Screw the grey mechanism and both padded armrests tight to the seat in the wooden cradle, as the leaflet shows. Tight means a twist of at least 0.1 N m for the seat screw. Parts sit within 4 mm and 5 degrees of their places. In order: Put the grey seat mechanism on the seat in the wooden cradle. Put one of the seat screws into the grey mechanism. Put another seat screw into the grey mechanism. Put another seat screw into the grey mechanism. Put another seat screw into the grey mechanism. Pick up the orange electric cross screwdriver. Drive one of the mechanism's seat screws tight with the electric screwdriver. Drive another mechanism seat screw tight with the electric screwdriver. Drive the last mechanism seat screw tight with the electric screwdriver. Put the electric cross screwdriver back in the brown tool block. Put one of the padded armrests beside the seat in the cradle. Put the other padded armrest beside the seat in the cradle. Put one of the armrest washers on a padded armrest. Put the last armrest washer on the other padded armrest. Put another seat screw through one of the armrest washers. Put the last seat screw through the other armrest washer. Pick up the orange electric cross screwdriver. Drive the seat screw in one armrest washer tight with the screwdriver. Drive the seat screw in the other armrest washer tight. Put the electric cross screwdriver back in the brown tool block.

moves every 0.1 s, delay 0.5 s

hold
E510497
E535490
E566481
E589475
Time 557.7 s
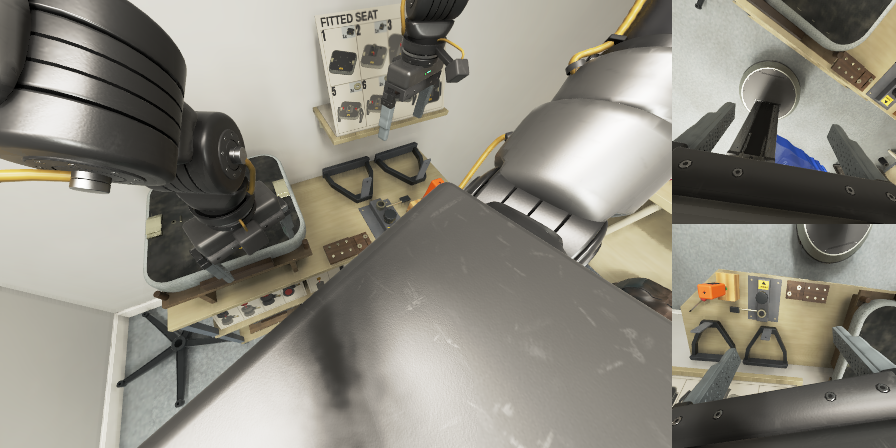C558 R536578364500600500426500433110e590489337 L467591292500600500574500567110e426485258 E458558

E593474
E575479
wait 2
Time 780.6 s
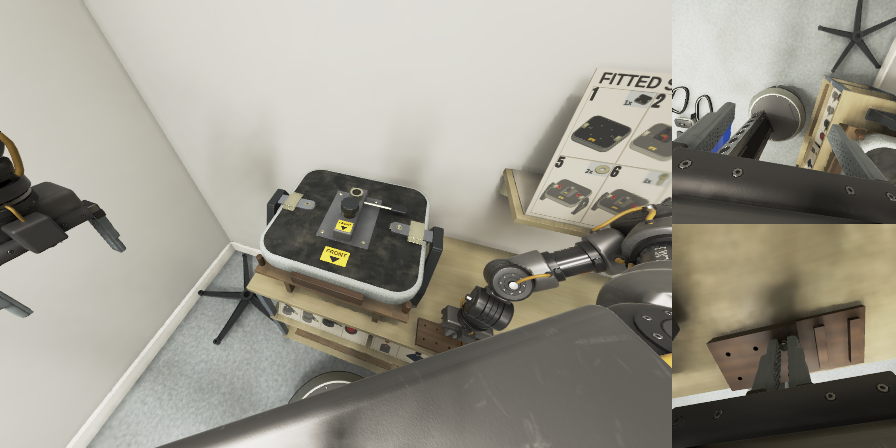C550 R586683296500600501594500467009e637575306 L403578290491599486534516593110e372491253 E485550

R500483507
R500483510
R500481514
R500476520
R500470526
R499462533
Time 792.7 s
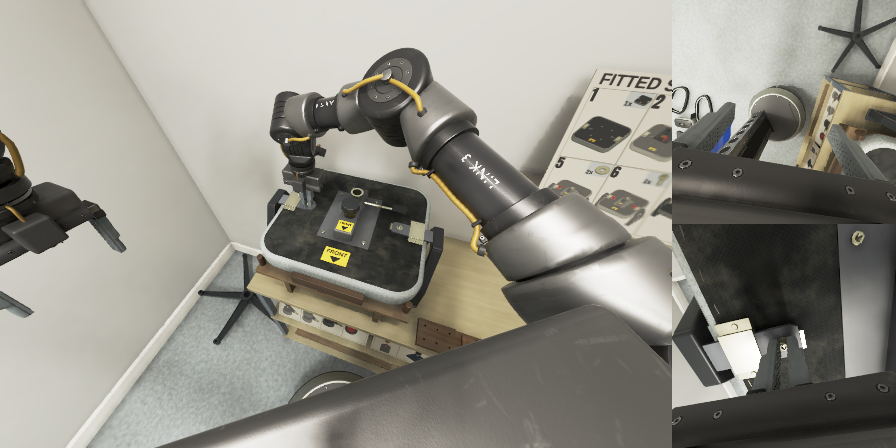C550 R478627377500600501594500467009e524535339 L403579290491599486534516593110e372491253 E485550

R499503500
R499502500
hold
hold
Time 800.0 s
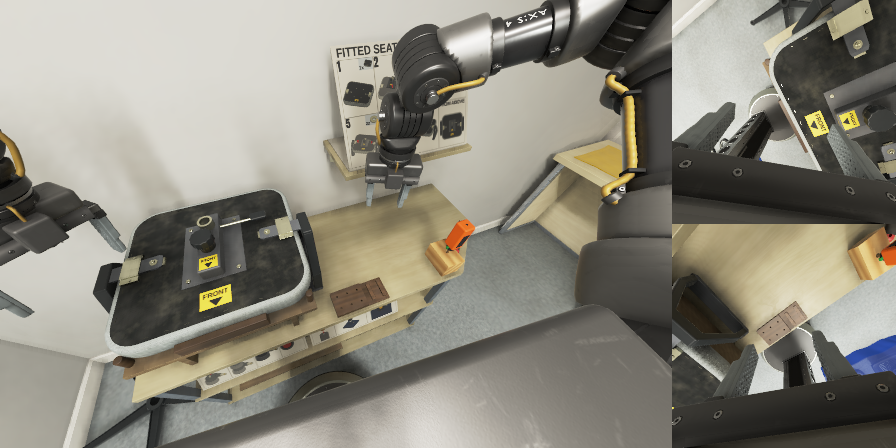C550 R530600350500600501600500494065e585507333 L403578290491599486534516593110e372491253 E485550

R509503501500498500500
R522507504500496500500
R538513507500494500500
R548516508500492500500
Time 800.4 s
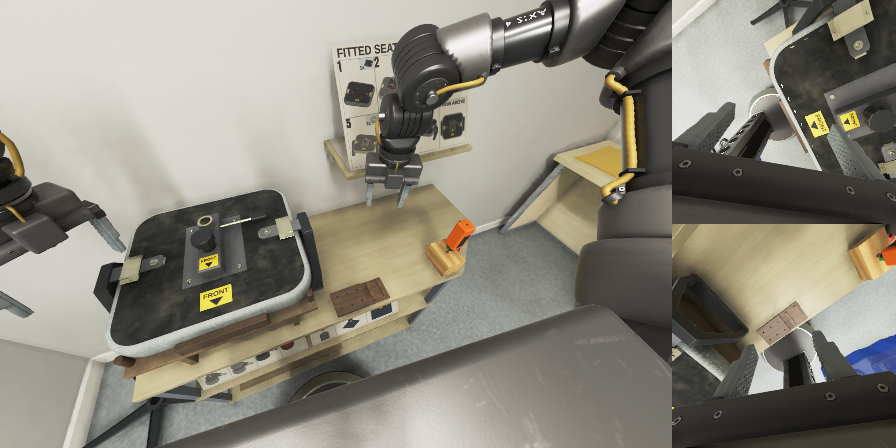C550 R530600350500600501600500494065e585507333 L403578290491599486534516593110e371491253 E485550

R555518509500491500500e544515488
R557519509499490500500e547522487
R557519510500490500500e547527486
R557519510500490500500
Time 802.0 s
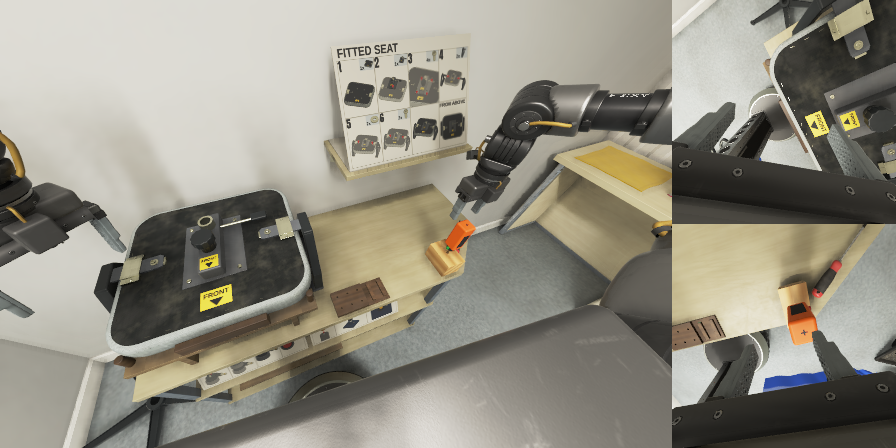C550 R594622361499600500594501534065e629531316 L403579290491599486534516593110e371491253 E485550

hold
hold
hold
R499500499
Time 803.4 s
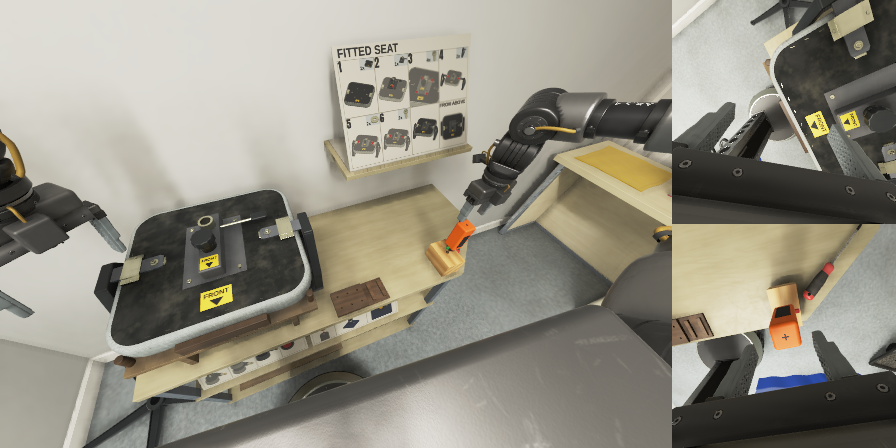C550 R600625362499600499593501537065e631533315 L403579290491599486534516593110e372491253 E485550

R499525500
R499519500
R500515500
R501509500
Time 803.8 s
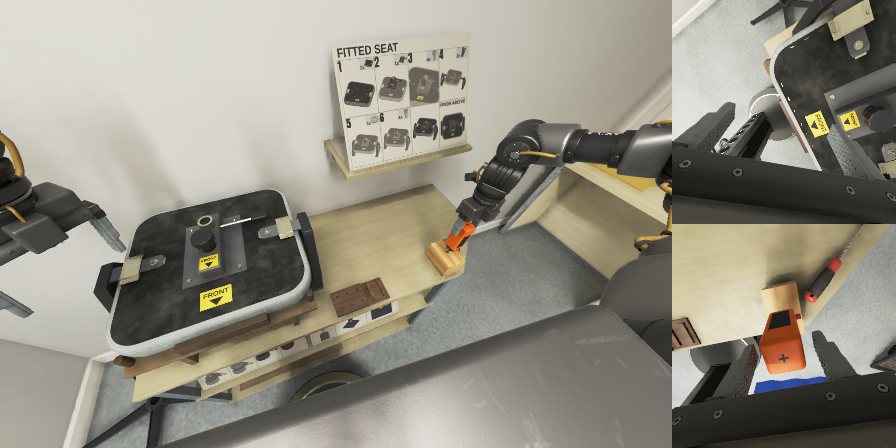C550 R600641361500600500593500537065e632544316 L403579290491599486534516593110e371491253 E485550

hold
hold
R500500499500500500460
R500500499500500500460
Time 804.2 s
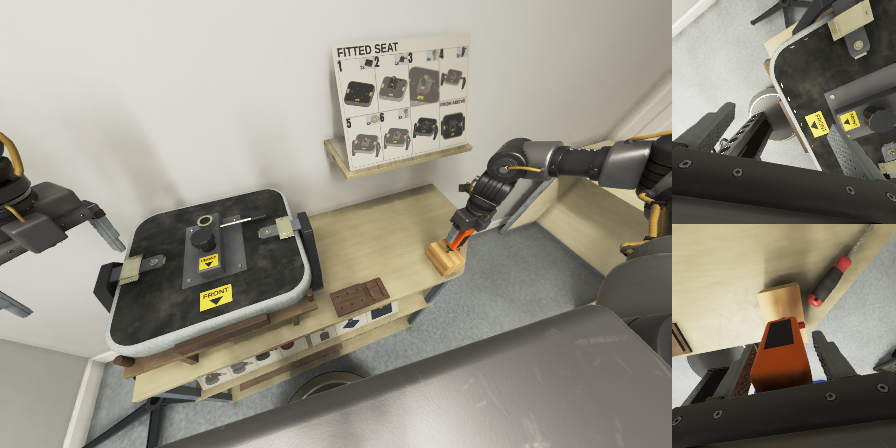C550 R600650361500600500593500537065e631550318 L403578290491599486534516593110e372491253 E485550

R500500500500500500460
hold
R500500500500500500460
R500500500500500500490
R500500500500500500490
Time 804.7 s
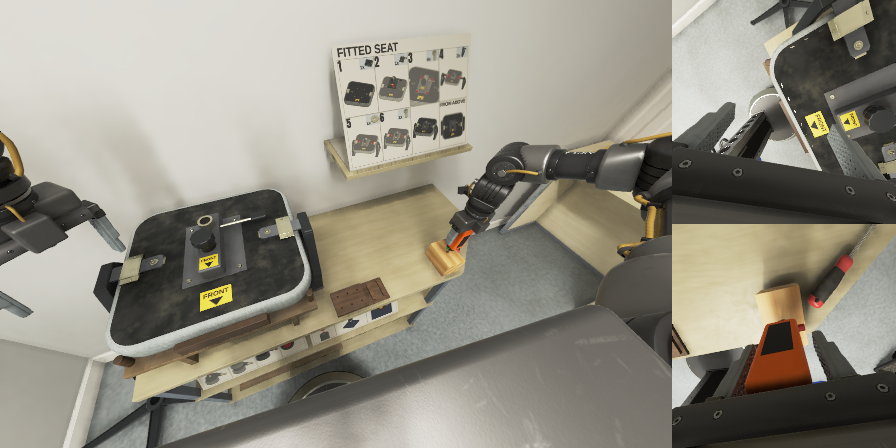C550 R601652361500600500593500537065e631551318 L403578290491599486534516593110e372491253 E485550

R500500500500500500490
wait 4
R500489500
R500477500
R499465500
R499459499
R498458499
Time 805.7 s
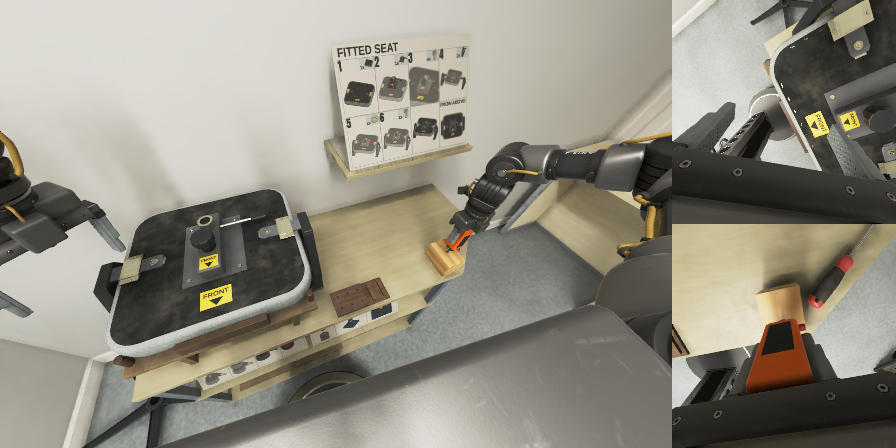C550 R601652361500600500593500537042e631551318 L403578290491599486534516593110e372491253 E485550

R497460499500501500500
R489462500500503500500e496481501
R480461500500505500500e492476505
R467459501500507500500e483470512
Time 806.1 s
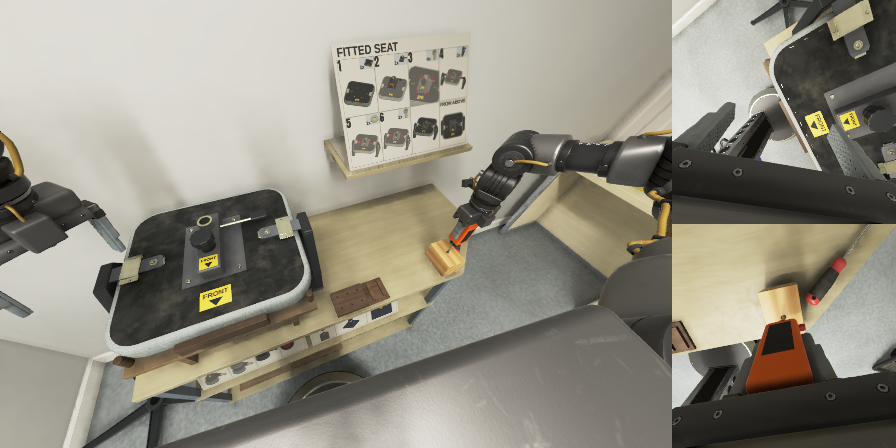C550 R600643361500600500593500537042e632548316 L403578290491599486534516593110e371491252 E485550

R458457500499509500500e477464515
R453456500499510500500e471461517
R453456499500510500500e470460514
R453457499500509500500e468462513
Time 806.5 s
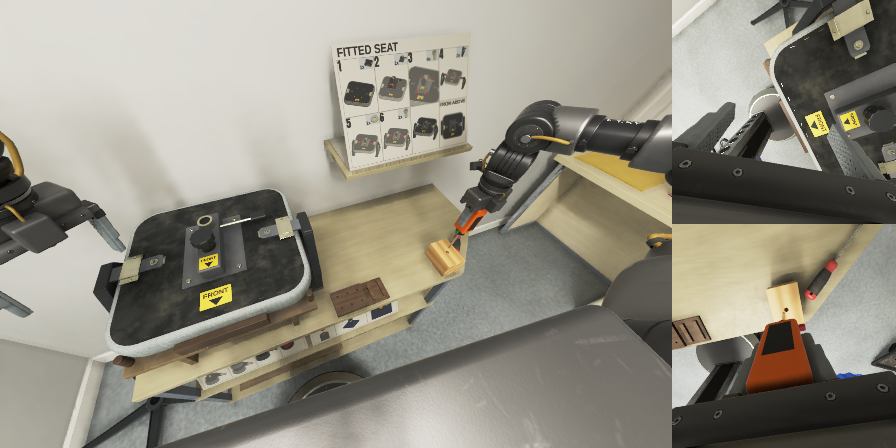C550 R598627361500600501594500534042e633542314 L403578290491599486534516593110e371491253 E485550

R453458499500508500500e465459510
R452458500500508500500e462461509
R452458500500508500500e462464507
R451458500500508500500e459463504
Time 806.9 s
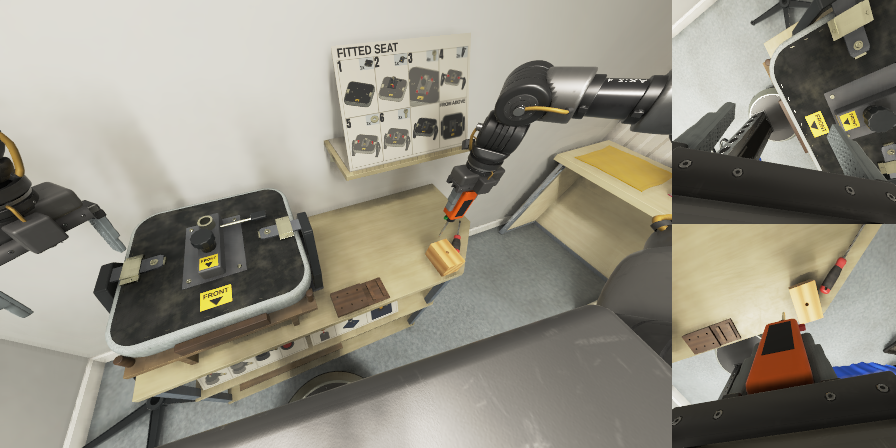C550 R582611361500600500597500523042e626529319 L403578290491599486534516593110e372491253 E485550

R451458500500508500500e458463501
R453459500500508500500e458467499
R454460499500508501500e457467495
R459465499500507501500e461471494
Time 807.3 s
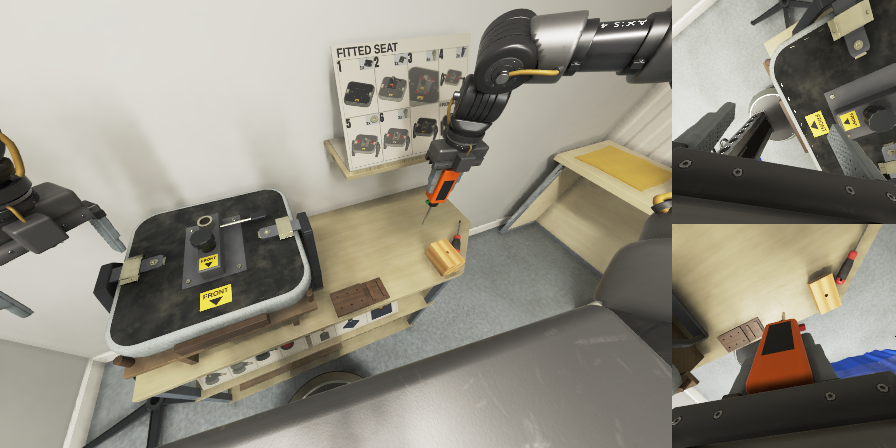C550 R564595361500600500599499512042e612514323 L403578290491599486534517593110e371491253 E485550

R466470500500506500500e467478495
R475477500500504500500e475487498
R483484500500503500500e483492498
R491492500e492496499
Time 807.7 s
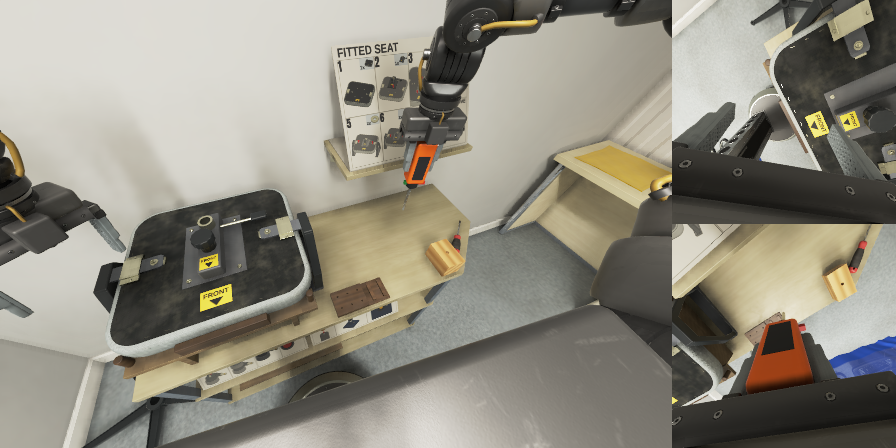C550 R548581361501600500600499502042e597500324 L403578290491599486534516593110e372491253 E485550

Re497498499
hold
hold
hold
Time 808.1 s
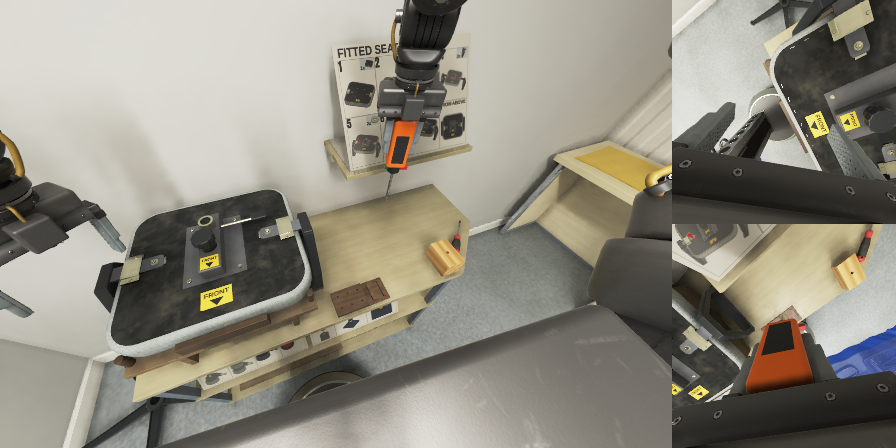C550 R534570361501600500600499493042e583491323 L403579290491599486534516593110e372491253 E485550

B500500503
B500500511
B500500523
R498498499 L499500499 B500500536
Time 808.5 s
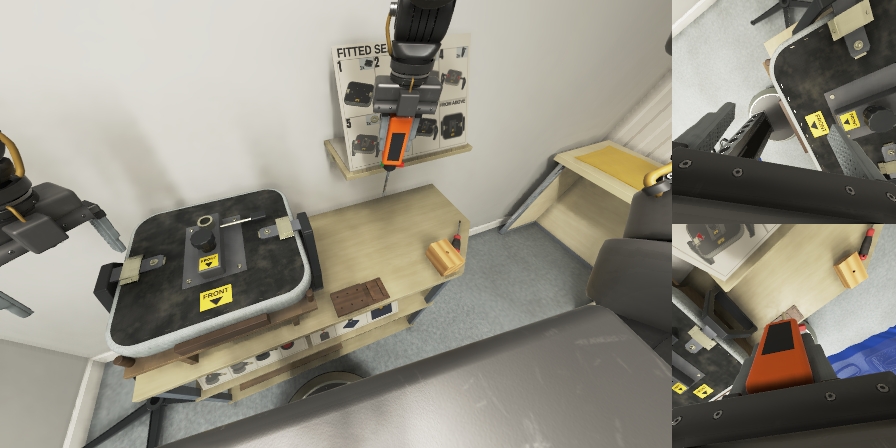C550 R531568361500600500600500492042e581490322 L403578290491599486534516593110e372491253 E485550

R497498499 L498500498 B500500548
B500500558
L498500498 B500500566
R499498499 B500500572
B500500577
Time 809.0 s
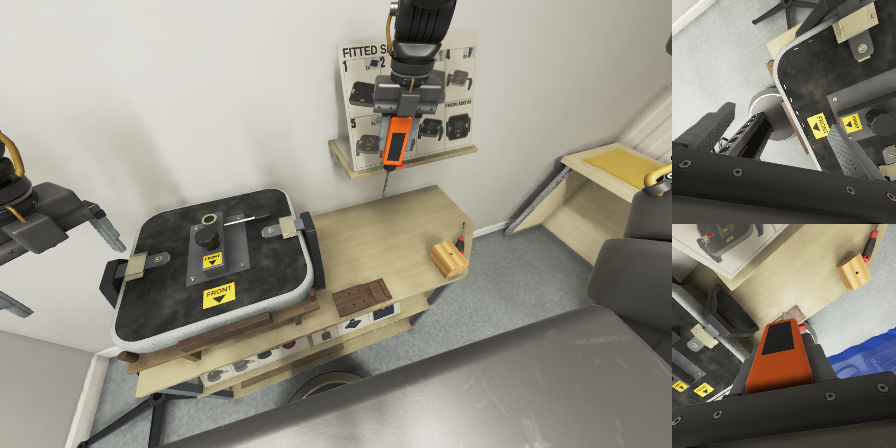C550 R531568361500600500600500492042e580490322 L403578290491599486534517593110e371491252 E485550

R499499499 L500500499 B500500579
B500500581
B500500580
B500500576
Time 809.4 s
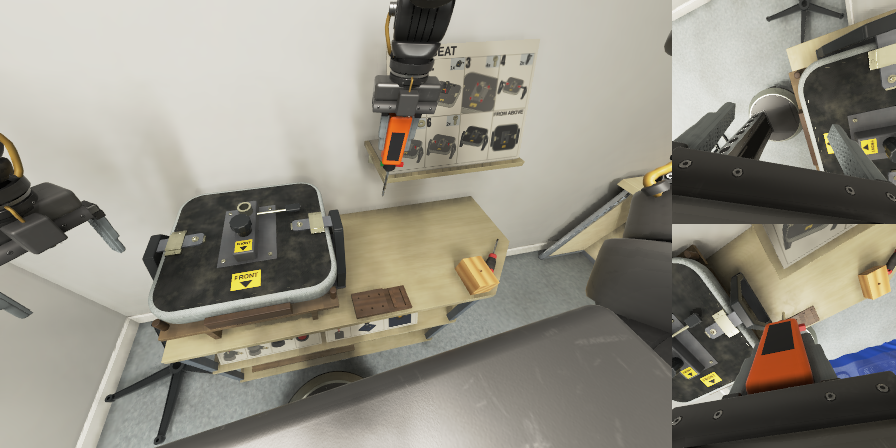C550 R531568361500600500600500492042e581490322 L403578290491599486534516593110e372491252 E485550

B500500571
R502498499 B500500563
B500500554
B500500542
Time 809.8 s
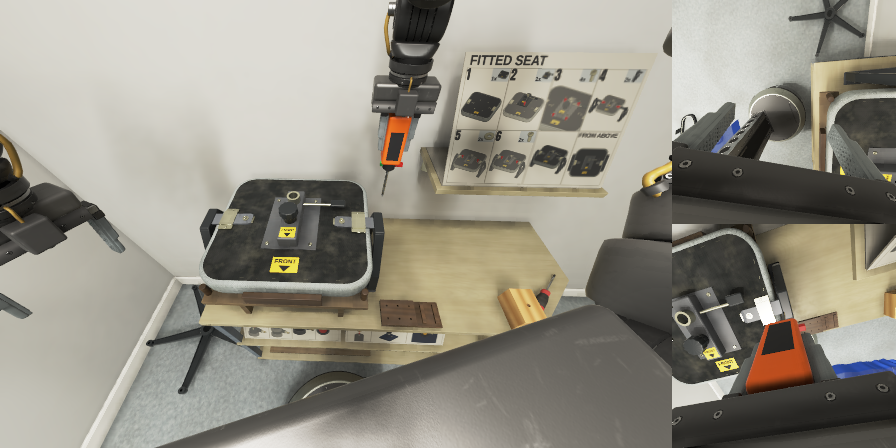C550 R531568361500600500600500492042e580490322 L403578290491599486534516593110e371491252 E485550

B500500531
R502499500 B500500519
L502499501
R503499500
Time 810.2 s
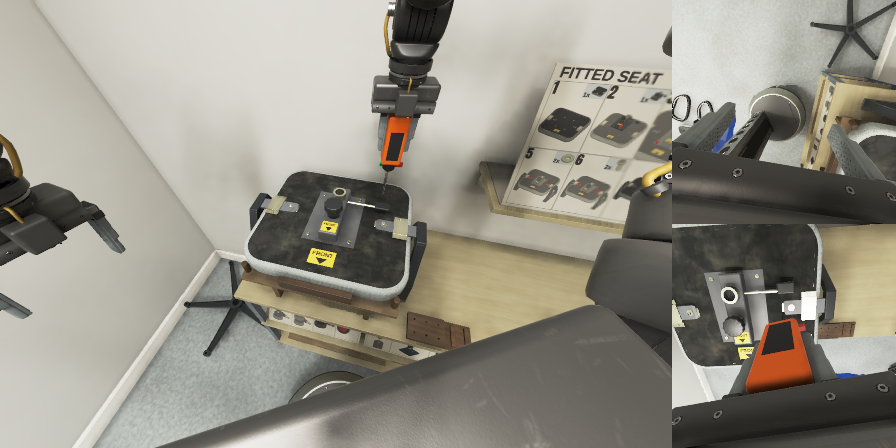C550 R531568361501600500600499492042e581490322 L403579290491599486534516593110e372491252 E485550

hold
hold
hold
hold
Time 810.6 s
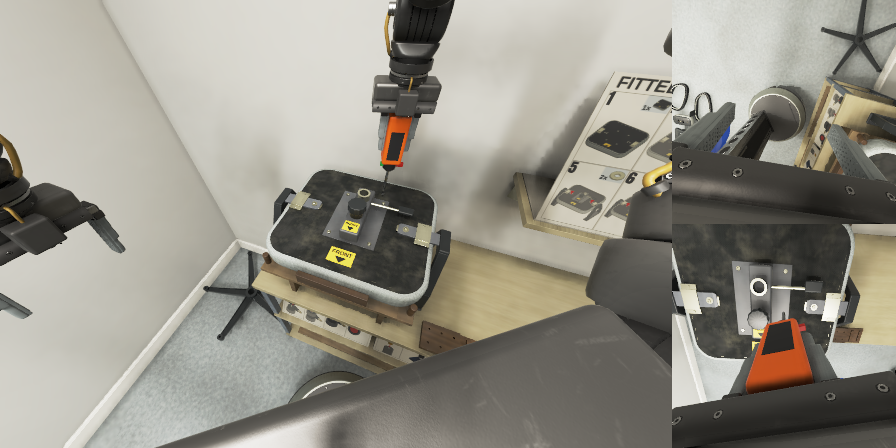C550 R531568361501600500600499492042e581490322 L403579290491599486534516593110e372491252 E485550

R491497505500501500500
R483497512500503500500
R471497520500505500500
R461500524500506500500
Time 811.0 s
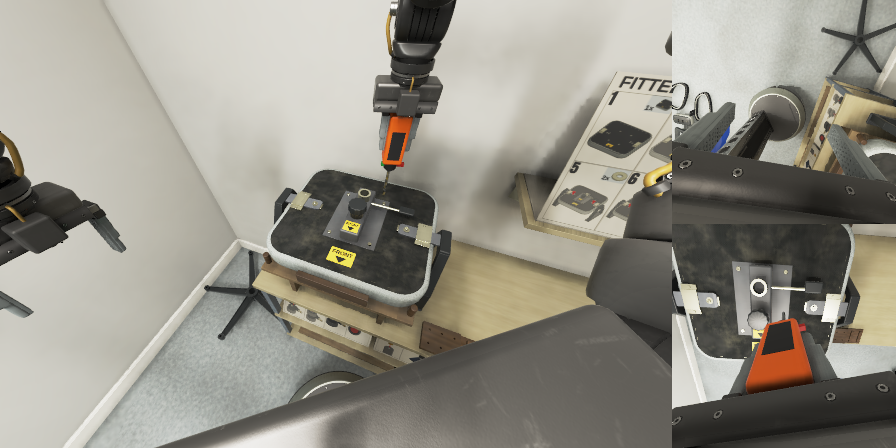C550 R531568361500600500600500492042e581490322 L403578290491599486534516593110e371491253 E485550

R452504524500507500500
R449510522501508500500
R448516517501508500500
R450520514501508500500
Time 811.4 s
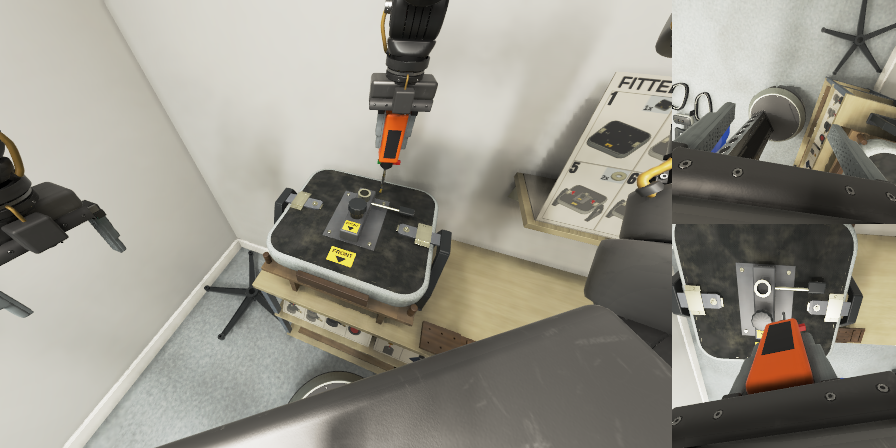C550 R528567363500600500600500491042e577490323 L403578290491599486534516593110e371491253 E485550

R452524510500508500500
R454525508500509500500
R460525506501508500500
R468522504501507500500
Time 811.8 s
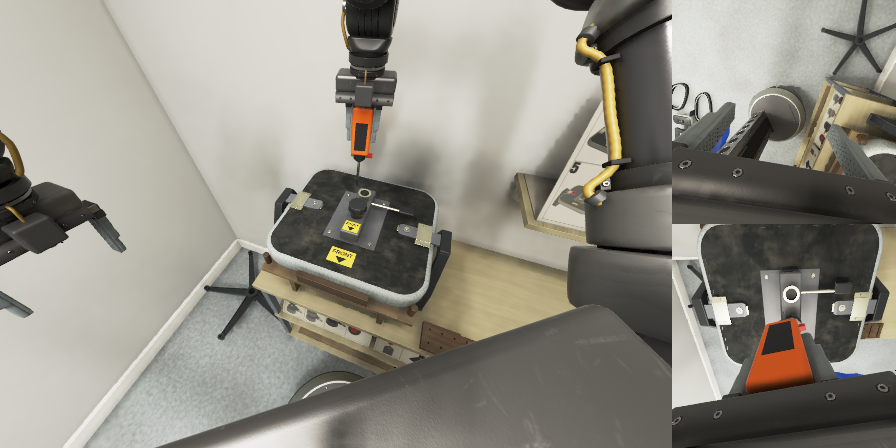C550 R512569372500600499598500482042e557494328 L403578290491599486534516593110e372491253 E485550

R480518502501505500500
R490513501
R497507501500501501500
hold
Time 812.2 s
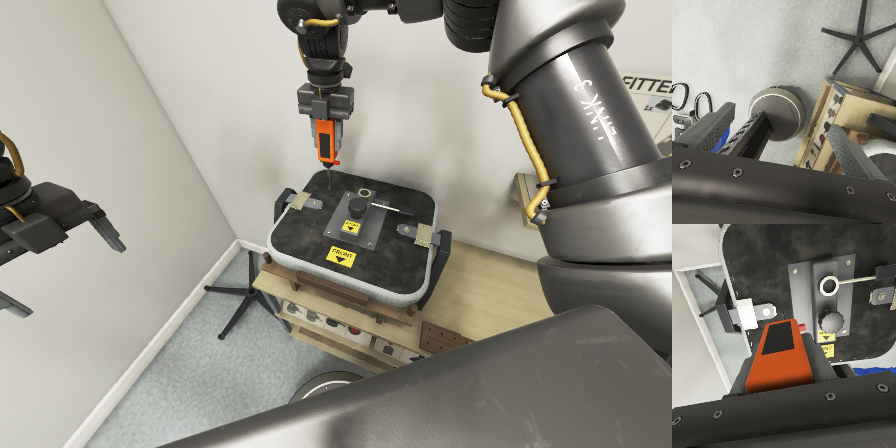C550 R493578376501600499596499471042e536504330 L403578290491599486534516593110e372491253 E485550

hold
hold
hold
hold
